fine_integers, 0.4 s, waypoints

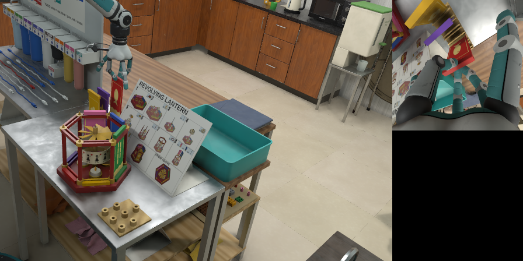R 732 18 1040, 1 1 -100, 100 -7 1, 7, tips 0 -12 146, 98 -32 141, 6 9 146, -6 9 146, -98 -32 141. Base. Camera -258 -1159 1715, 70 51 -50, 65 -75 14
73238,1777,104016,-22951,-21442,-133,699,0,-1241,14569,9790,-3192,14064,622,932,14597,-572,924,14621,-9759,-3197,14100,0,0,0

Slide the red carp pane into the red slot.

72484,1062,112603,-23047,-21349,-121,933,0,1161,12730,8970,-2868,14499,-640,-951,13031,728,-1276,12921,-9019,-2877,14514,3,4,0
